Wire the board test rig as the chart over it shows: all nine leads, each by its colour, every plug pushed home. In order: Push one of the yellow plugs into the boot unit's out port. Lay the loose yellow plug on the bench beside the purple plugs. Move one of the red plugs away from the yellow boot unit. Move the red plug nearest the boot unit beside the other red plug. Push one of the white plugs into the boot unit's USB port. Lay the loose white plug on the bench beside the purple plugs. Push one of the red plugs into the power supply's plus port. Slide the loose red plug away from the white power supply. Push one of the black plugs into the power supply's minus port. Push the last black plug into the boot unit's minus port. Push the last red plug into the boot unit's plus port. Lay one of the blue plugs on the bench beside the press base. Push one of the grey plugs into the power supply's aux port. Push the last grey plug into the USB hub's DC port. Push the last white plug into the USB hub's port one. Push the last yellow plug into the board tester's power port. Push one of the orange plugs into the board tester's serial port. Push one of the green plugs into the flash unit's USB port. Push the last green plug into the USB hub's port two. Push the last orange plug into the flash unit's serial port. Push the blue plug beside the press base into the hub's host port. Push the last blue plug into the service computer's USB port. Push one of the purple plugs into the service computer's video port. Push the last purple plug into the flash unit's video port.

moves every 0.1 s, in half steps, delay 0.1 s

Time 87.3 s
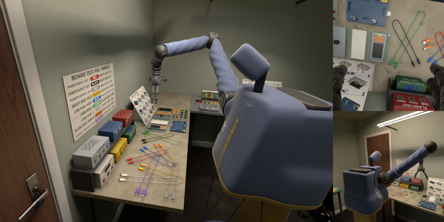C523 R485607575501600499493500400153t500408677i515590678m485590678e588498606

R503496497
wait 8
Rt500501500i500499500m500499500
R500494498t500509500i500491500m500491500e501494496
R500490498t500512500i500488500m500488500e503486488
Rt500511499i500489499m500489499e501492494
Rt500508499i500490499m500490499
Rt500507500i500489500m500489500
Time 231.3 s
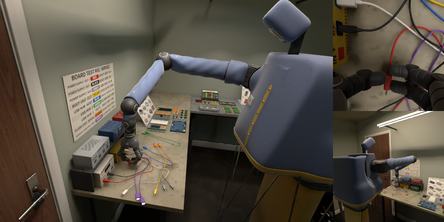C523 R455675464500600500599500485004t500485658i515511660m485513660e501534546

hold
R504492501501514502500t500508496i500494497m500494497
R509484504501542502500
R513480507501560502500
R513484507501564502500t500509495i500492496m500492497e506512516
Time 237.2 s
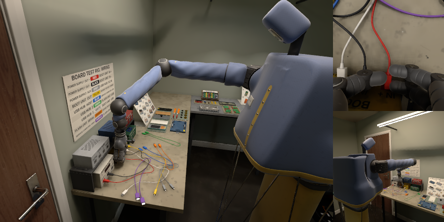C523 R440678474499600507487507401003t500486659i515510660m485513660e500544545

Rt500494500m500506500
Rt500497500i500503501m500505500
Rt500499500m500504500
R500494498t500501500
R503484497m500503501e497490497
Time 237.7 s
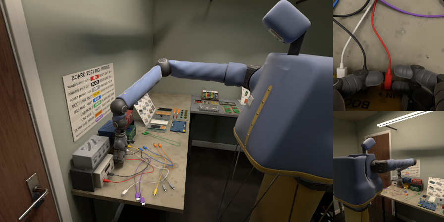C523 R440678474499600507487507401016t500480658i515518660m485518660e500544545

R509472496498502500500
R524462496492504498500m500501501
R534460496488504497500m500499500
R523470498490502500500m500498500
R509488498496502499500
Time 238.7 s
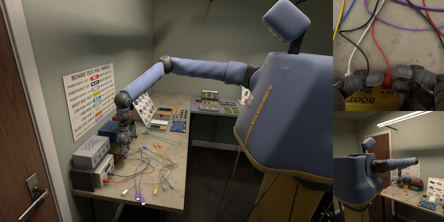C523 R445670473500600500485500401016t500480659i515518660m485518660e504540554

R574492541500520500500e534502562
R569494579500534500500e550500587
R561498600500542500500e562508598
R554500604500546498500e565510595
R550508597499544498500e565514584
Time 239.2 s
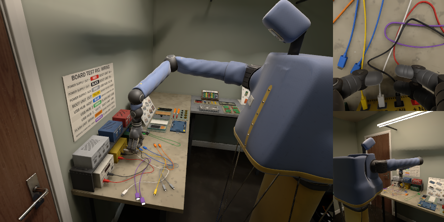C523 R461668486499600500466500406019t500479659i515520661m485520660e516540573

R544512587500538498500e560514573
R536520569500526498500e548516555
R525520548500516498500
R513510524
R506504508502502500500
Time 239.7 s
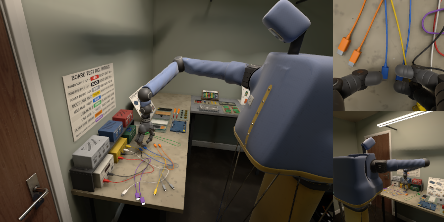C523 R474673510500600499436500423019t500479659i515520661m485520660e530543591

R502498499
hold
R501498496
R501510496500502500500
R501524496500504500500
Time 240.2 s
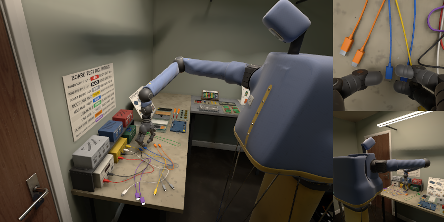C523 R474674512500600500435500424019t500479659i515520661m485520660e531544592

R502528499
R504524501
R504520501
R504514501
R507506504
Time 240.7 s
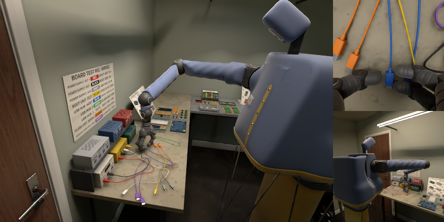C523 R474681512500600500434500425019t500479659i515520661m485520660e530548591

R512500511
R515496514
R516496512
R509502504
R502508499
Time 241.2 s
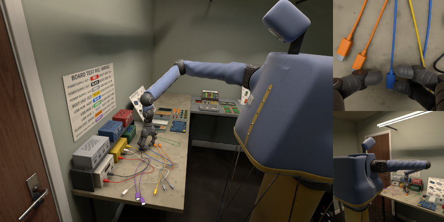C523 R477682514500600500434500425019t500479659i515520661m485520660e533549594

hold
hold
hold
hold
hold
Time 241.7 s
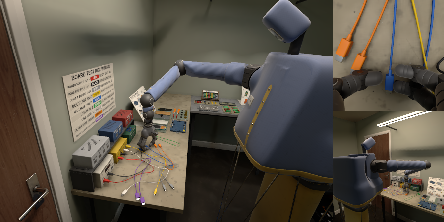C523 R477683515500600500434500425019t500479658i515520661m485520660e533550594

R502498499
hold
R501498496
R497498495t500502501i500498500m500498500e497498497
Rt500506500i500494500m500495500e497498497
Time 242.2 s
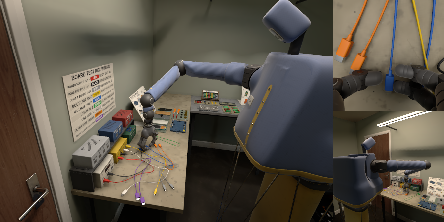C523 R477684515500600500434500425019t500479658i515520661m485520660e533550594

Rm500495500
Ri500494500m500495500
Rt500498500i500494500m500501500
Ri500494500m500501500
Ri500494499
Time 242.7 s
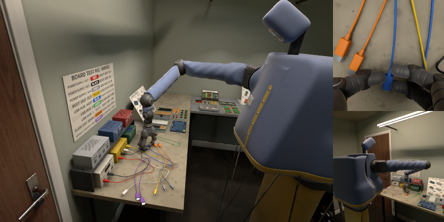C523 R477684515500600500434500425009t500483659i515514661m485515661e533549593

Rt500504498i500497498m500496498
hold
hold
Rm500497499
R501490496
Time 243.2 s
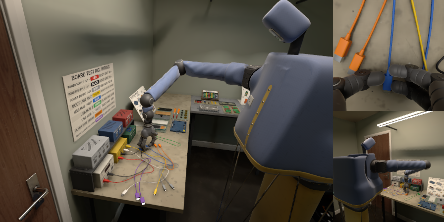C523 R477684515500600500434500425008t500483658i515510660m485515660e533549593

R501482496
R502474499t500504499i500498499m500497499
R502470499
R502468499t500505498i500497499m500496499
R502468499i500496498m500495498
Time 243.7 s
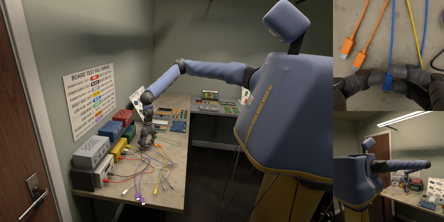C523 R476679514500600500434500425007t500483659i515510660m485515660e533547594

R500476498t500506497
Ri500495498m500494498
Rt500507496i500495497
Ri500494497m500494497
Rt500508496m500493497
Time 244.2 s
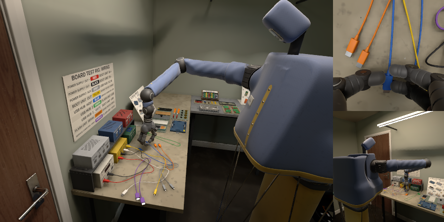C523 R476675514500600500434500425006t500484659i515510660m485514660e534545595

Ri500493497
R511484490500498500500t500509495i500493496m500492496e498492500
R525462473500496500500t500510495e500478500
R537440458500494500500
R548428450500490500500t500511494i500492495m500491496
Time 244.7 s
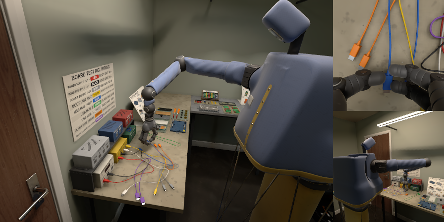C523 R480670511500600500435500424006t500484659i515509660m485514660e534542594

R551418445500486500500
R553418443500486498500t500512493i500491495m500490495e489458485
R554420441500484498500e486454480
R552418441500482498500e486456480
R553418443500482498500t500513492i500489494m500489494e487454478
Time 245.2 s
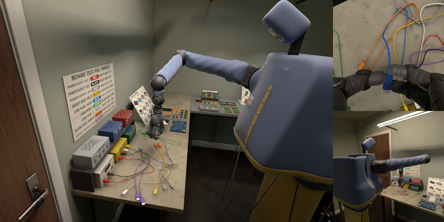C523 R493650498499600500445499417006t500484659i515509661m485514661e532531592

R553418443500482498500
R553418443500482498500t500514492m500488494
R551416443500480498500
R547412446499478496500t500515491i500488493m500487494e492444475
R543406451499478496500e498436475
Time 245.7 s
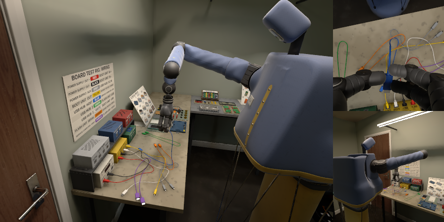C523 R508625481499600500462500407005t500484659i515509661m485514661e528517584

R537400460500480498500t500516490i500487492m500486493e505434481
R531396467500478498500e513436489
R523392475500478498500t500517489i500486491m500485492e522434495
R515390481500480498500e529434501
R509388488500480498500e532438502
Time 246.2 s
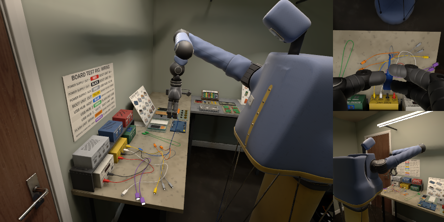C523 R516598473499600500482500402005t500484659i515509661m485514661e529497578

R504388493500478498500t500518488i500485491m500484491e536440505
R501388494500480498500e540440504
R501386494500482498500e545434501
R503386497500482498500e554424499
R503386497500482498500e561418495
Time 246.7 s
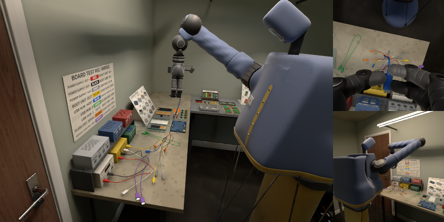C523 R517567472499600500501500400005t500484659i515509661m485514661e540478578

R503388497500484498500e565418489
R503388495500484498500e566420486
R501394496502486500500e566422482
R501402496502490500500e567428480
R503414497500492500500e563436479
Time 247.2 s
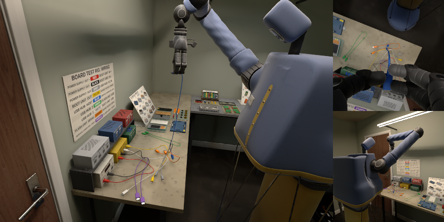C523 R517537472500600500516500401005t500484659i515509661m485514661e558455574

R503434497500494500500e557444479
R503458497502496500500e543460484
R501482496e520482493
hold
R500498498
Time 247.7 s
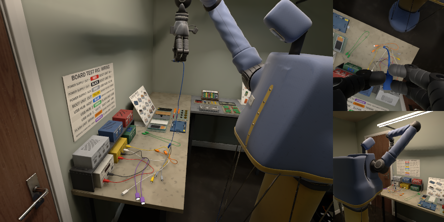C523 R517525472500600500520500402005t500484659i515509661m485514661e571441568

hold
R505496497500500500500
hold
R505498495
hold
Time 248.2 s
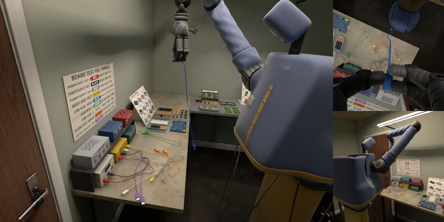C523 R517525472500600500520500402005t500484659i515509661m485514661e571441568

hold
hold
hold
hold
hold
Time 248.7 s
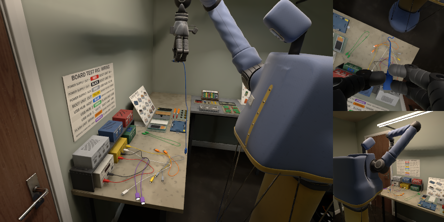C523 R517525472500600500520500402005t500484659i515509661m485514661e571441568

hold
hold
hold
hold
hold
